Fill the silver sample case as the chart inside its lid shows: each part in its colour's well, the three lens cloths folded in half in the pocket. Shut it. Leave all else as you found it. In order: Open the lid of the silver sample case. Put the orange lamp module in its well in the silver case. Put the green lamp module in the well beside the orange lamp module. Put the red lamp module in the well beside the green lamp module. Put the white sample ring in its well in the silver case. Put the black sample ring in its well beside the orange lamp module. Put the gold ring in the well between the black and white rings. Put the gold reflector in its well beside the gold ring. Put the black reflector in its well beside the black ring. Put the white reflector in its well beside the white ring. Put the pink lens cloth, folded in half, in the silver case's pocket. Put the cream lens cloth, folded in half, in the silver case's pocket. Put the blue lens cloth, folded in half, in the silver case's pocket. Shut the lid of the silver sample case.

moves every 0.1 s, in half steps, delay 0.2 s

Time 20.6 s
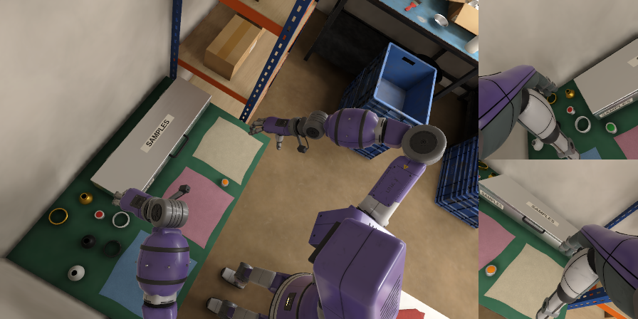C563 R579719371500600500410500544096t515488623i521606624m504606625r487607622e652627330 L476719303500600500590500456096t515512623i521394624m504394625r487393622e503683217

hold
Re506506502
Re516516503
Re524526506
Re528532506
Re531536508
Rt500502501i500498501m500498500r500498500e529538508
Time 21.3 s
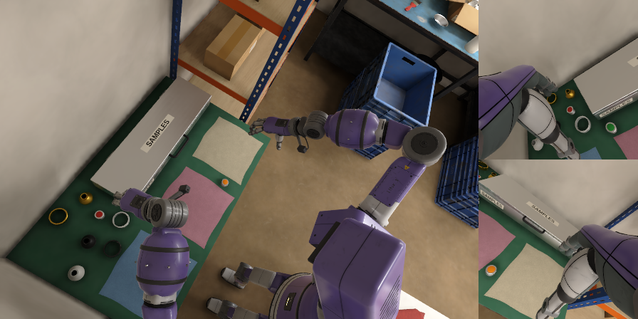C563 R578719370500600500410500544096t515488623i521606624m504606625r487607622e655630330 L476719303500600500590500456096t515512623i521394624m504394625r487393622e503683217

R494502494502500502500t500507501i500493501m500492500r500492500
R489510487502500506500t500511501i500489501m500488500r500488500e496498500
R480512477505500510500t500513500i500487500m500488500r500488500e484482499
R474516468507500512500t500512500i500489500m500488500r500488500e490496505
R469522458507500514500t500512500i500489500m500488500r500488500e521544515
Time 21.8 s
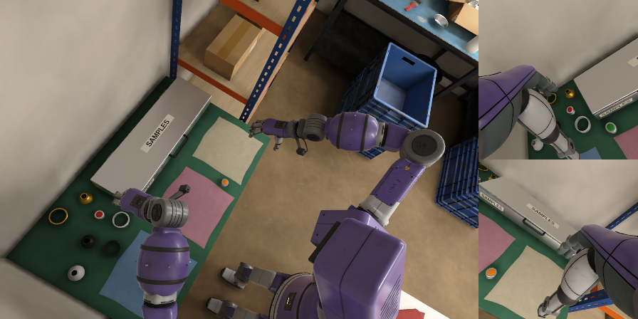C563 R576720368496600502411495545080t515499624i521594626m504595625r488595622e658635332 L476719303500600500590500456096t515512623i521394624m504394625r487393622e503683217

R465526454507502518500t500514500i500488500m500488500r500488500e542590521
R461524456509502519500t500513500i500488500m500488500r500488500
R461522456511500519500t500511500i500488500m500488500r500488500
R459524455511500519500t500509500i500489500m500488500r500489500
R459526455509500517500t500507500i500495500m500495500r500495500
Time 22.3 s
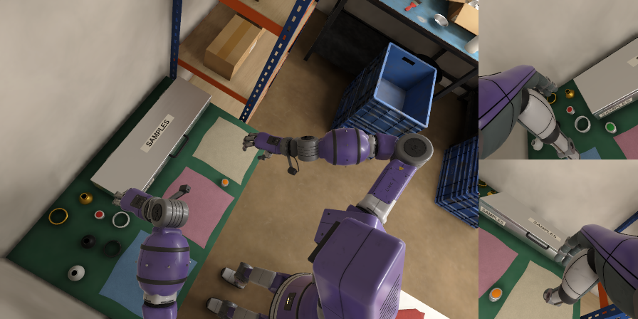C563 R567726358483598509413481544046t515517624i521577625m504578625r488578622e664649335 L477719303500600500590500456096t515512623i521394624m504394625r487393622e503684217

R459526455509500517500t500502500i500496500m500496500r500496500
R461526454509500517500t500502500
R463524454511500519500t500503499i500496499m500497499
R461524454511500519500t500499500i500499500m500499500
R461524454509500517500t500501500i500501500
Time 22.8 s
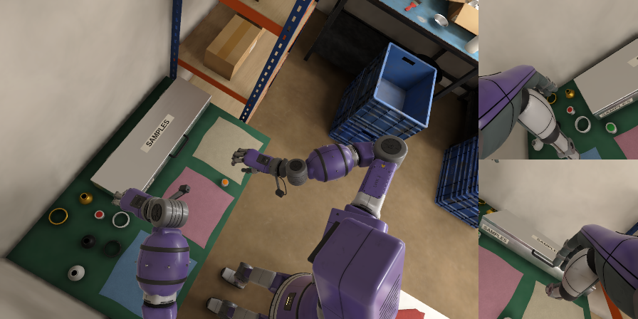C563 R555733345465592519418460542028t515524624i521568625m504568625r488569622e659669343 L476719303500600500590500456096t515512623i521394624m504394625r487393622e503683217

R461526456509500517500
R461528454509500517500i500501500
R463526454509502517500
R463524454509502517500
R463526456509500517500
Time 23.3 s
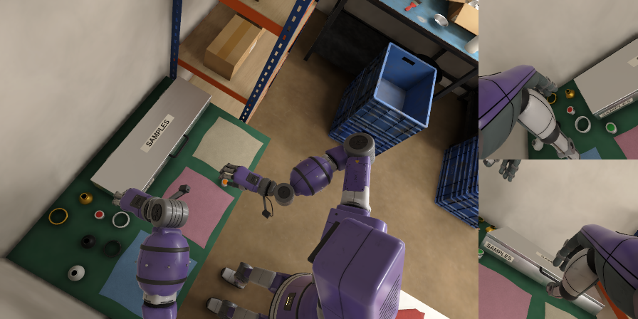C563 R544739333450583526427444538028t515525624i521568625m504568625r488569622e644684350 L476719303500600500590500456096t515512623i521394624m504394625r487393622e503683217

R461526456509500517500
R461528454509500519500
R463526456509500517500
R463526458509500515500e441560482
R472520468507500512500e453544483
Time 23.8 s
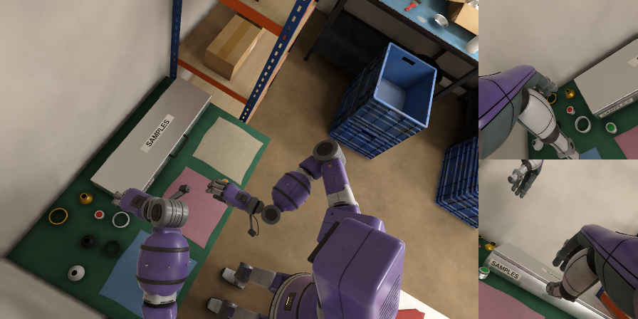C563 R534745322438572532437430533028t515525624i521568625m504568625r488569622e630699350 L476719303500600500590500456096t515512623i521394624m504394625r487393622e503683217

R480514477505500510500e469530486
R489508489
hold
R500500500
hold
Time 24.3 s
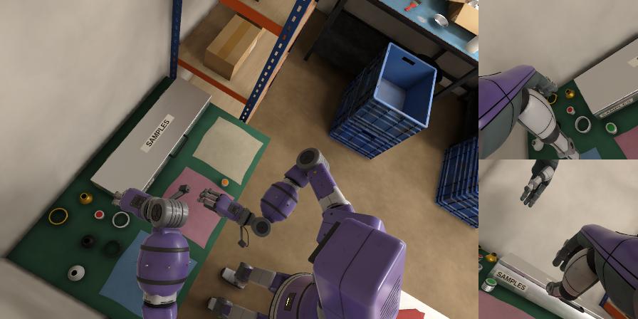C563 R528749316432564536443424530028t515525624i521568625m504568625r488569622e620710346 L476719303500600500590500456096t515512623i521394624m504394625r487393622e503683217

hold
B501498500
B505493500
B509487500
B514481500
B517476500
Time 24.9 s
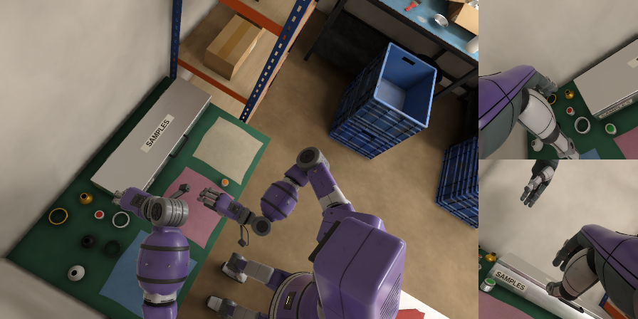C563 R528748318433565536443424530028t515525624i521568625m504568625r488569622e619710349 L476718305500600500590500456096t515512623i521394624m504394625r487393622e503683220

B520471500
B523468500
B525466500
B525465500
B525464500
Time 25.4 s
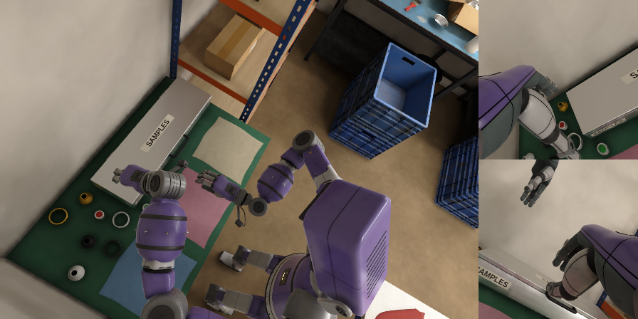C563 R525749338433565536443424530028t515525624i521568625m504568625r488569622e616710368 L473719325500600500590500456096t515512623i521394624m504394625r487393622e500683239

B524466500
B523468500
B520472500
B517475500
B514480500
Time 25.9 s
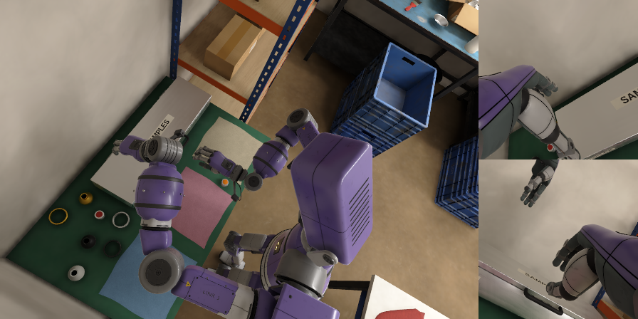C563 R521749360433565535443424530028t515525624i521568625m504568625r488569622e613710390 L469719347500600500590500456096t515512623i521394624m504394625r487393622e497683260

B510487500
B505493500
hold
hold
hold
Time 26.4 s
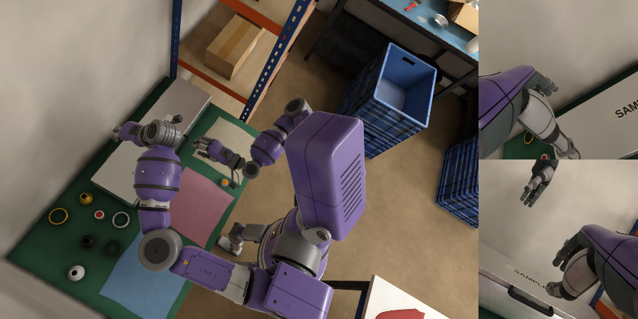C563 R520749367433565535443424530028t515525624i521568625m504568625r488569622e611710398 L468719354500600500590500456096t515512623i521394624m504394625r487393622e495683268

hold
hold
R498504502 L493500492
R496508502 L489500483
R492516507 L478500473
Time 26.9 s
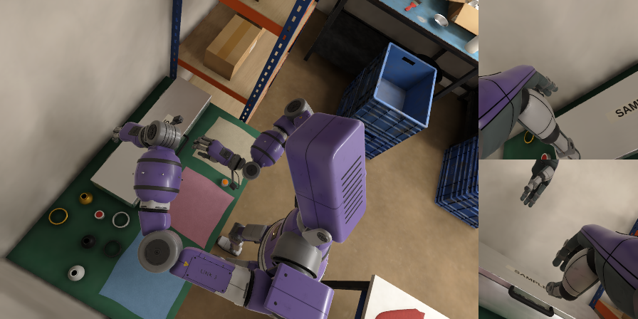C563 R520749367433565536443424530028t515525624i521568625m504568625r488569622e612710397 L468719354500600500590500456096t515512623i521394624m504394625r487393622e495683268

R489522509 L472502466
R487526509 L467502458
R487526509 L465502456
R487526511 L463502456
R487528513 L463502456
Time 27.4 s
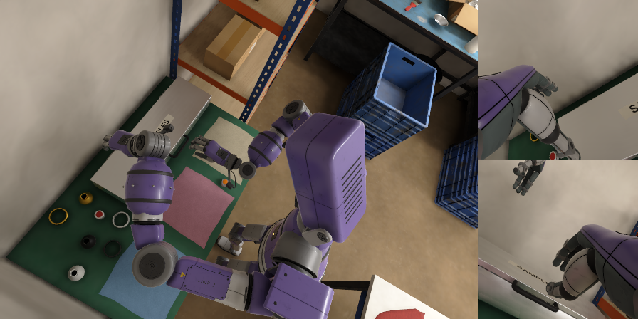C563 R517755369432565536443424530028t515525624i521568625m504568625r488569622e610712396 L460719344500600500590500456096t515512623i521394624m504394625r487393622e493684259

R487528511 L465502456
R487528511 L463500454
R489528511 L463500454
R487526511e484508495 L463502454
R485526511e482508493 L465502454
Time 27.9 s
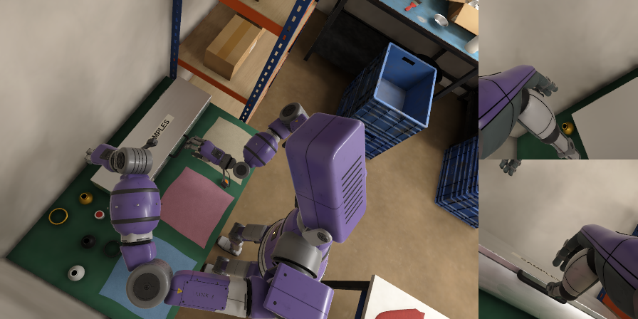C563 R513762372432565536443424530028t515525624i521568625m504568625r488569622e608715395 L450719332500600500590500456096t515512623i521394624m504394625r487393622e491684248

R483526511e484510493 L465502456
R485522509e485510491 L465500458
R485520509500502500500 L467504460
R487514509 L476500470
R490510505500500500500 L485502481
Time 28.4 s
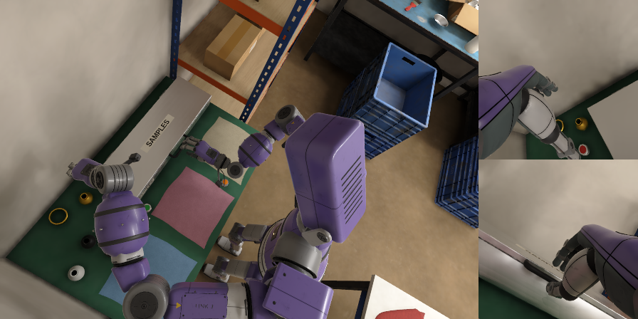C563 R509769375432564536443423530028t515525624i521568625m504568625r488569622e604717393 L441720320500600500590500456096t515512623i521394624m504394625r487393622e491684240

L491500491
R498500502
hold
hold
Rt500502500i500497500m500497500r500497500
R498502500t500504500i500498500m500499500
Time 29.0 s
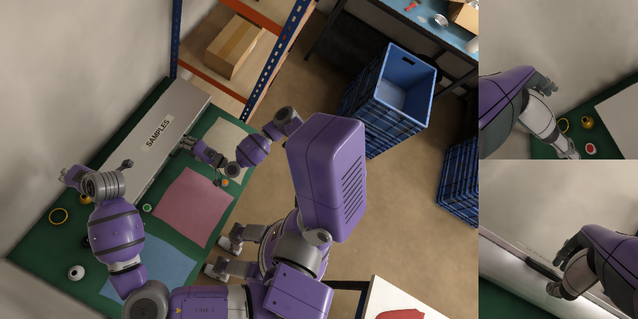C563 R508770376432564536443423530028t515525624i521568625m504568625r488568622e603718392 L439720318500600500590500456096t515512623i521394624m504394625r487393622e491684238

R496504500t501514496i500492498m500496498
R494506502t500501500i500499500m500499500
R494508504t501509498i500494499m500496499
R492508505t499495502i500502501m500501501
R492508503t499496501
R492508503m500502501
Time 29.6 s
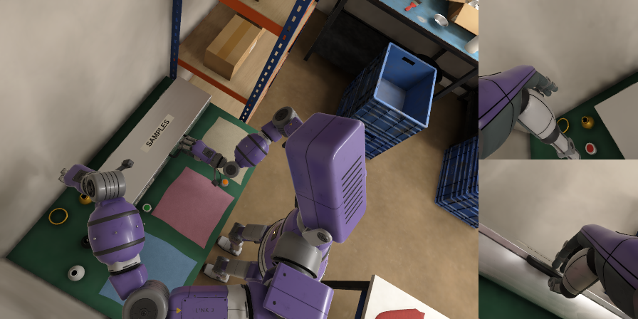C563 R506771377432564536443423530013t516534623i521562625m504564625r488566622e602719392 L439720318500600500590500456096t515512623i521394624m504394625r487393622e491684238

R494508502
R494506502i500501500
hold
hold
hold
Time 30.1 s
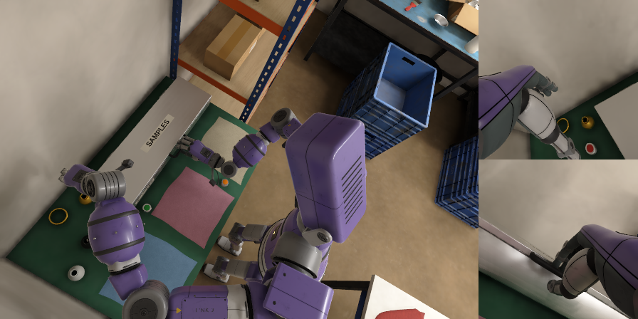C563 R505773377432564536443423530021t515529624i521565625m504566626r488566622e601720391 L439720318500600500590500456096t515512623i521394624m504394625r487393622e491684238

hold
Rt500502500i500497500m500496500r500496500
Rt500504500i500495500m500494500r500495500
Rr500495500
Rt500504500i500495500m500494499r500495500
Rt500503500i500495500m500494500r500495500
Rt500503500i500495500m500495500r500495500
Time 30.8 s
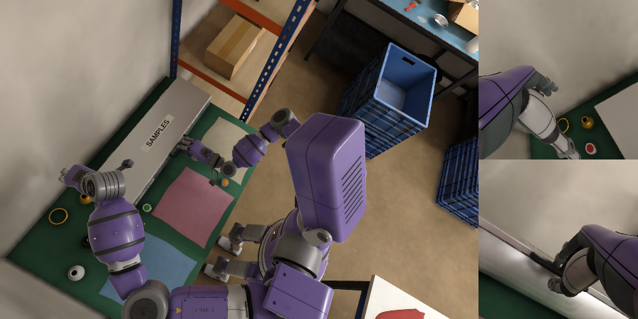C563 R505773377432564536443423530012t515533624i521560625m504559625r488560622e601719391 L439720318500600500590500456096t515512623i521394624m504394625r487393622e491684238

Rt500503500i500495500m500495500r500494500
Rt500504500i500495500m500495500r500500499
Rt500504500i500495500
Rt500504500i500499499m500500499r500501499
Rt500502500i500499499
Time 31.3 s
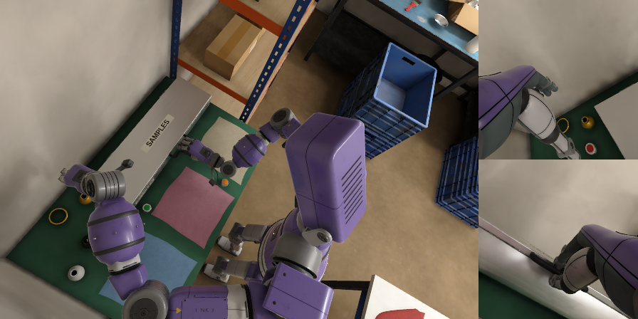C563 R504773378432564536443423530001t515538624i521554626m504552626r487557622e601719391 L439720318500600500590500456096t515512623i521394624m504394625r487393622e491684238

Rt500504499i499495498m500497499
Rt501508497i499491498m500494499r500498499
Rt501511496i499490497m500493498
hold
Rt501511496i499490496 L502500500
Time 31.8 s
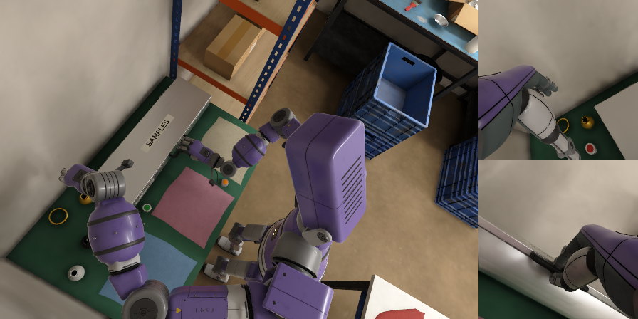C563 R504773378432564536443423530000t515540624i521553626m504550626r487557621e600719391 L439720318500600500590500456096t515512623i521394624m504394625r487393622e491684238

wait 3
R502498500
R502494500
R502490500
R500488500500500498500
R500486500
R500484502
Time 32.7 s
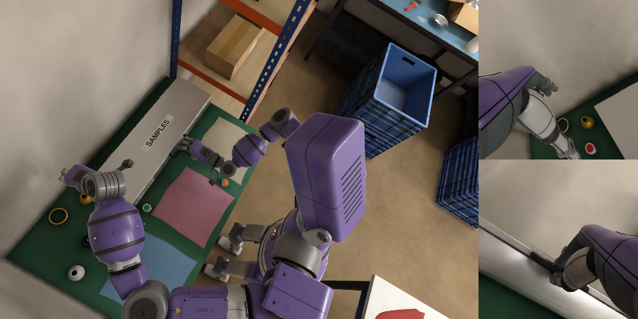C563 R504773378433565536443424530000t515540624i520552626m503550625r487557621e601719391 L439720318500600500590500456096t515512623i521394624m504394625r487393622e491684238

R500484502498500500500
R500486502498500498500
R500488502
R500486500
R500486500500500498500
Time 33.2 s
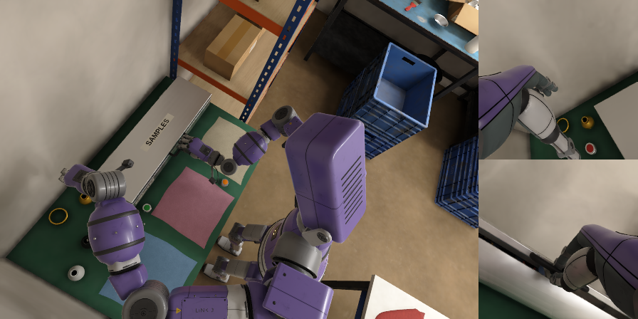C563 R504769378434566535442425531000t515540624i520552625m503549625r487556621e601717393 L439720318500600500590500456096t515512623i521394624m504394625r487393622e491684238

R500488502
R500486502
R500486500
R500486500498500498500e497486508
R500488502t500511496i500491497m501498499
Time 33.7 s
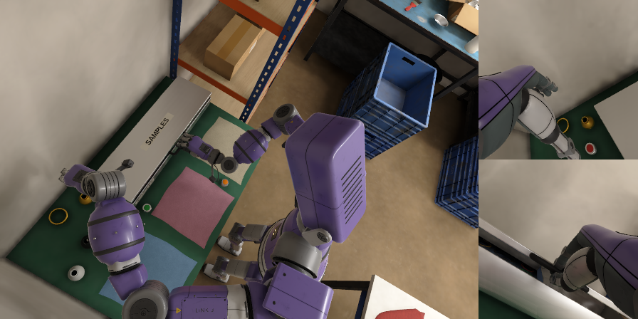C563 R503766378434567535441426531000t515540624i520552625m503549625r487556621e602715394 L439720318500600500590500456096t515512623i521394624m504394625r487393622e491684238

R500486500
R500490500500500498500
R500492500
R500494500
hold
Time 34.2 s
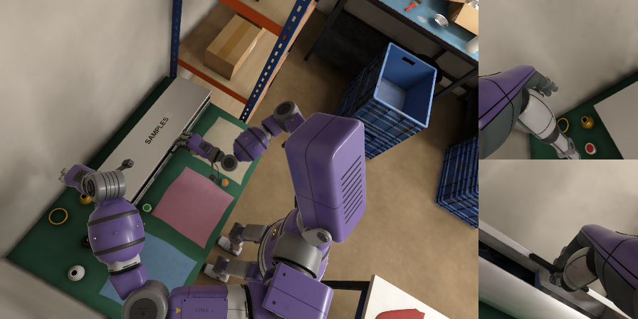C563 R503763378435568534440427532000t515540624i521552626m504549625r487556621e602713395 L439720318500600500590500456096t515512623i521394624m504394625r487393622e491684238

hold
R500492500
R498484502500500498500
R494474502
R492466505498500496500
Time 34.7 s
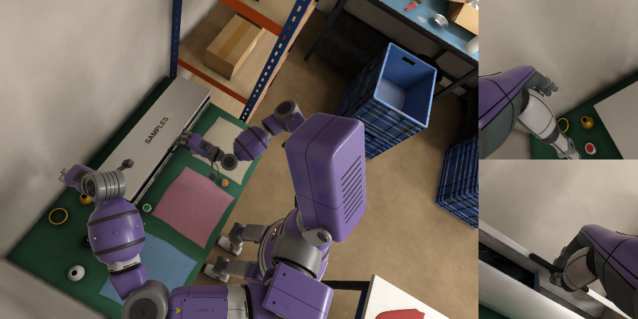C563 R503762379436568534440427532000t515540624i521552626m504549625r487556621e602713395 L439720318500600500590500456096t515512623i521394624m504394625r487393622e491684238

R490460507498500496500 L500500500
R488458507498500494500
R486460507498500494500
R484460507498500496500
R483460509498500496500e491474511
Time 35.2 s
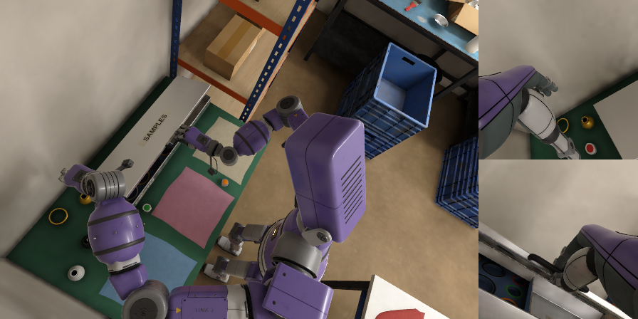C563 R500753380439572533437430534000t515540624i521552626m504549625r487556621e602708398 L439720318500600500590500456096t515512623i521394624m504394625r487393622e491684238

R483460509498500494500
R481462511498500494500
R481464511498500496500
R479464511498500496500
R477464514498500494500t501511496m500499500
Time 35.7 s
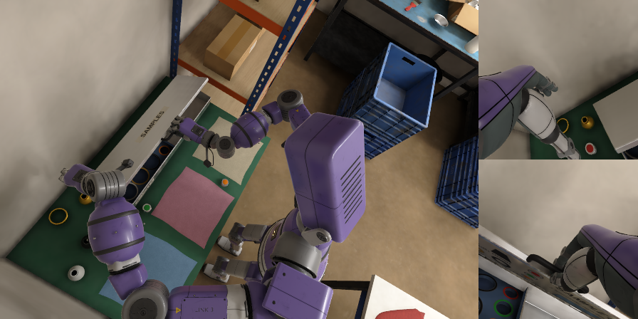C563 R495744383442575531434434535000t515540624i521552626m504549625r487556621e600702400 L439720318500600500590500456096t515512623i521394624m504394625r487393622e491684238

R477466514498500494500
R475466514498500496500
R473468514496500496500e482476503
R473468514496500496500
R471470514498498496500m500497498
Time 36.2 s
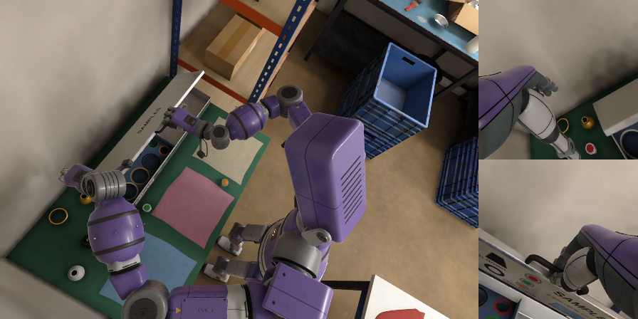C563 R488736386446579529431438537000t515541624i521552626m504549625r487556621e596698401 L439720318500600500590500456096t515512623i521394624m504394625r487393622e491684238

R471472516498498496500
R469472516498500494500
R469474516498500494500
R469476516498500496500
R469476516498500496500
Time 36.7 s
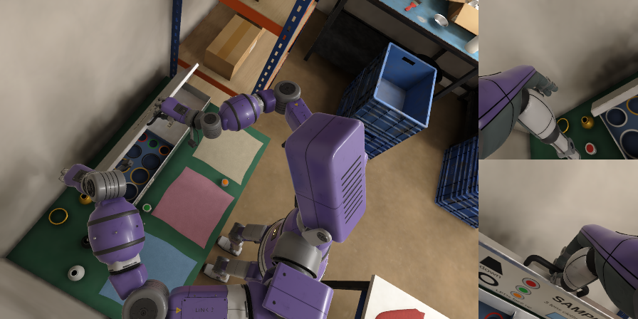C563 R480729391450582527427443539000t515540624i521552626m504548625r487556621e591693401 L439720318500600500590500456096t515512623i521394624m504394625r487393622e491684238

R467478518498500496500e474480496
R465480518498500496500e472480494
R465482518498500496500e471484492
R465484518498500496500e471486490
R465486518498500496500e469486490
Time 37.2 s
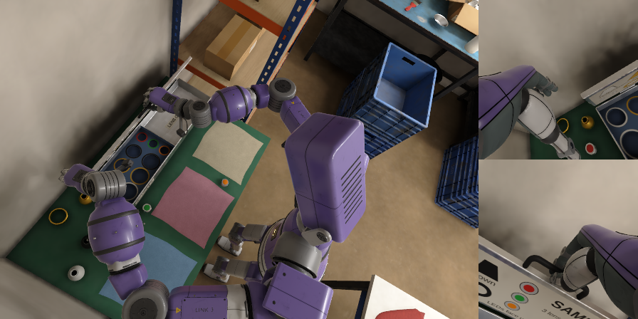C563 R471725396453585525425447540000t515540624i521552626m504548625r487556621e584689399 L439720318500600500590500456096t515512623i521394624m504394625r487393622e491684238

R465488518498500496500e469486488
R467490518498500496500
R469490516498500496500
R477492512
R486494507500500498500
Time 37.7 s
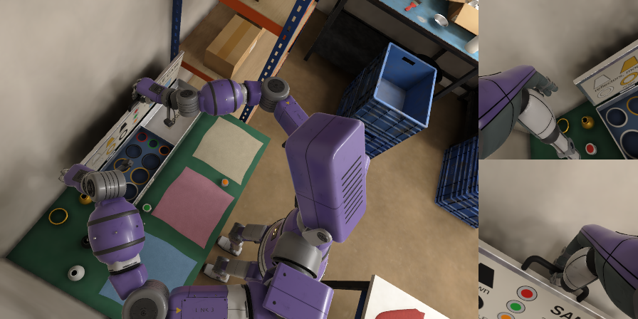C563 R461723401457588522423452541000t515540624i521551626m504548625r487556621e575685396 L439720318500600500590500456096t515512623i521394624m504394625r487393622e491684238

R494494502
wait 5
R502494498
hold
hold
hold
R500494498
R496496500
R494496502500500498500
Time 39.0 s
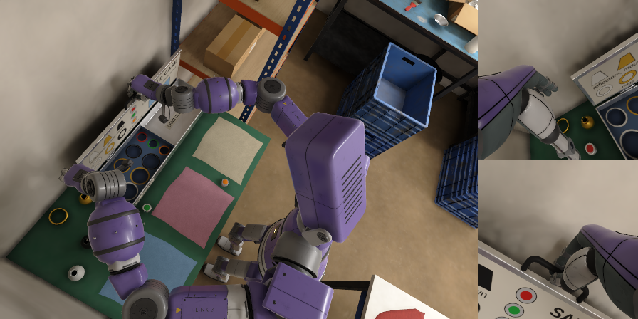C563 R458723402458588522422453542000t515540624i521551626m504548625r487556621e572685394 L439720318500600500590500456096t515512623i521394624m504394625r487393622e491684238

R492498503
R492498503498498498500
R492500505
R490500505
R490500505500500498500
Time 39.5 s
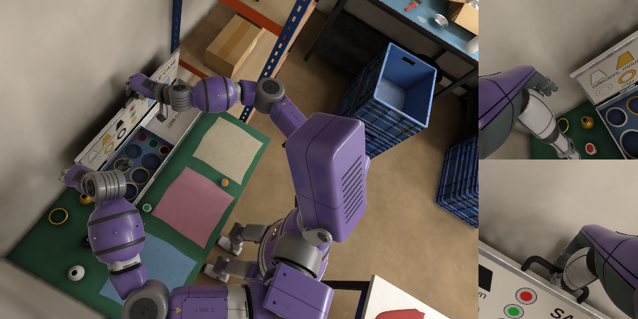C563 R456723403459589521421454542000t515540624i521551626m504548625r487556621e570684393 L439720318500600500590500456096t515512623i521394624m504394625r487393622e491684238

R490500503
R504496496
hold
hold
hold
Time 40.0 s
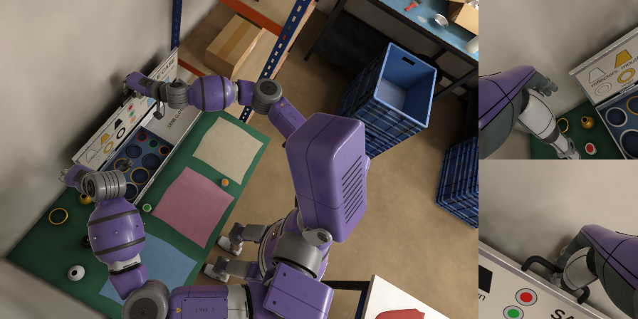C563 R455723404460589521421455542000t515540624i521551626m504548624r487556621e569684393 L439720318500600500590500456096t515512623i521394624m504394625r487393622e491684238

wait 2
R500498500
R498498500
R496500500
R494500502500500498500
R492500503
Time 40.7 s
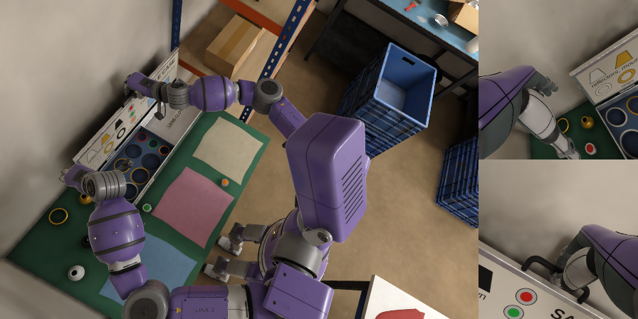C563 R455723404460589521421455542000t515540624i521551626m504548624r487556621e568684392 L439720318500600500590500456096t515512623i521394624m504394625r487393622e491684238

R492500503
R492502503
R490502505
R490502505500502498500
R490500505
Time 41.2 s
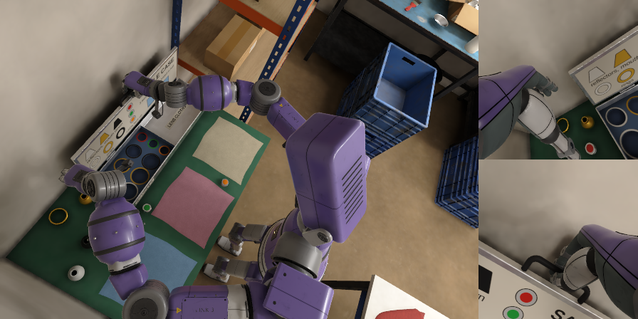C563 R453724405461590521421456542000t515540623i521551626m504548624r487556621e566684391 L439720318500600500590500456096t515512623i521394624m504394625r487393622e491684238

R490500505500500498500
R490500505
R490502505
R490502505498500498500
R492500505
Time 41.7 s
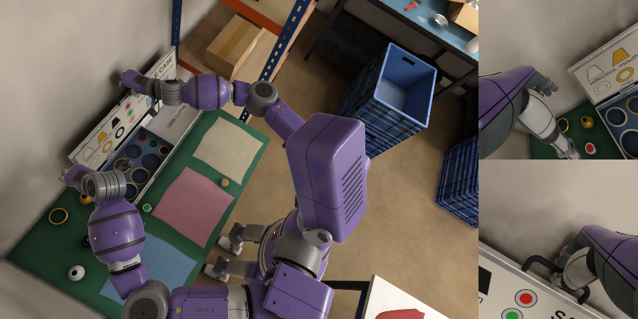C563 R450724406462590521420457542000t515540623i521551626m504548624r487556621e564684389 L439720318500600500590500456096t515512623i521394624m504394625r487393622e491684238

R502496498500500500500t502511496 L500500500
hold
R504498498
hold
hold
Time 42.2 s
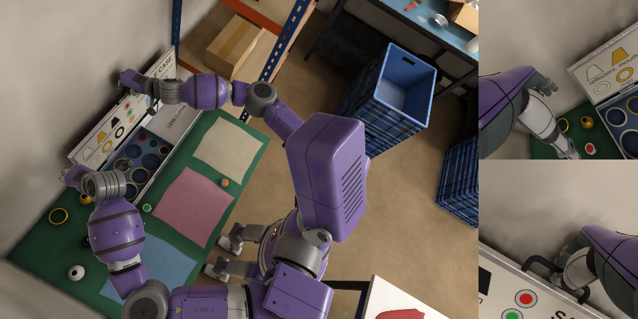C563 R450724406463591520420458543000t515541623i521551626m504548624r487556621e563684388 L439720318500600500590500456096t515512623i521394624m504394625r487393622e491684238

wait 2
R500500500
R498500502
R494500502
R492500503
R492500505
R492502505
R492502505500500498500
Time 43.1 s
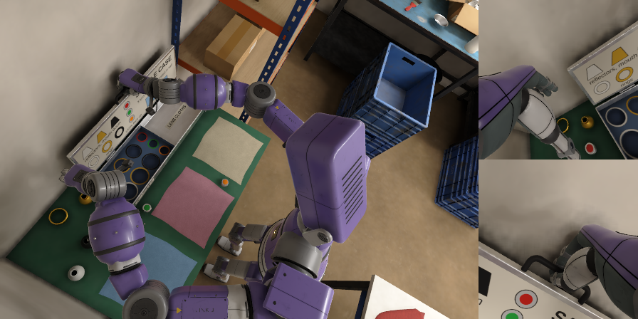C563 R449724407463591520420458543000t515541623i521551626m504548624r487556621e562684387 L439720318500600500590500456096t515512623i521394624m504394625r487393622e491684238

R492502505
R492500505
R492500505
R500496500
R502498500r500501501
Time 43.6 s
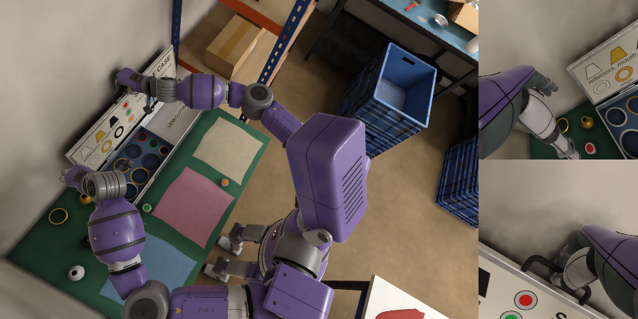C563 R447725408464591520420459543000t515540623i521550625m504547624r487555620e559684385 L439720318500600500590500456096t515512623i521394624m504394625r487393622e491684238

hold
hold
Rr500499500
hold
R500502500t501508497i500495498
